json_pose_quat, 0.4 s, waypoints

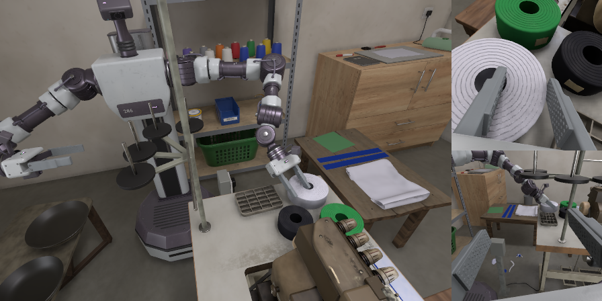R 458 -154 266, -10 99 -7, 96 11 27, 104. L 580 514 46, 74 32 -59, 34 -94 -7, 50. Camera 1061 187 625, -80 13 -59, 21 98 -6
{"right": {"position": [0.458, -0.154, 0.266], "rotation": [0.437, -0.412, -0.605, -0.523], "gripper": 0.104}, "left": {"position": [0.580, 0.514, 0.046], "rotation": [0.110, -0.880, -0.139, -0.440], "gripper": 0.050}}

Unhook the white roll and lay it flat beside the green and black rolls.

{"right": {"rotation": [0.437, -0.411, -0.605, -0.524]}, "left": {"position": [0.567, 0.509, 0.098], "rotation": [0.104, -0.880, -0.141, -0.441], "gripper": 0.099}}
